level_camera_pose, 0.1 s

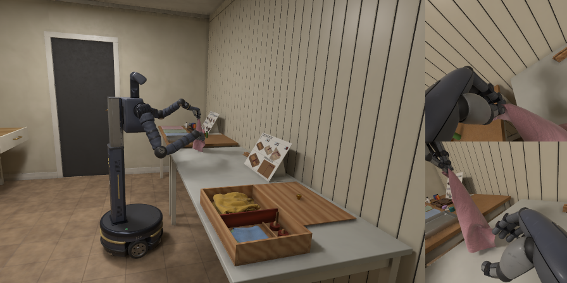R -125 434 2164, -39 55 74, 76 -26 59, 49, tips 15 15 124, 21 79 125, 4 79 125, -12 80 122, -28 82 109. L -121 285 2404, 34 93 10, -88 36 -30, 0, tips 15 -41 125, 22 -51 126, 3 -47 125, -13 -47 122, -28 -49 109. Base. Camera 605, 1 21 98, 100 -4 0
R469608791461555574576474559049t500500500i500500500m500500500r500500500l500500500 L470571851534593510412536470000t500500500i500500500m500500500r500500500l500500500 B500500500

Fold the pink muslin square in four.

L467564849539591510412540475000t505462479i497523489m503511494l500499500
